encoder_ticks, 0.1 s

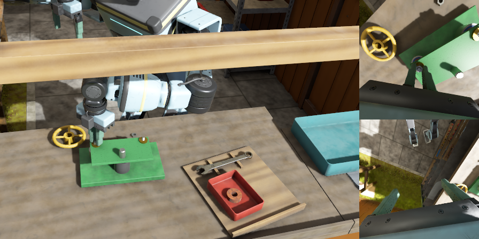R joints 125 28 -59 120 -65 116 -80, 347 -112 1124, 0 0 -100, 0 100 0, 110. L joints 117 44 -82 90 -90 97 -127, 558 259 967, 1 -1 -100, -11 99 -1, 16. Torso joints 400. Base. Camera 1189 995 1848, -64 -44 -63, -62 78 10
3470,2364,1378,3409,1312,3362,1134,110,3379,2546,1115,3075,1023,3153,600,16,400,0,0,2048

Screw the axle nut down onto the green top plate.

3470,2363,1378,3409,1312,3362,1134,110,3375,2545,1121,3075,1018,3160,265,0,400,0,0,2048
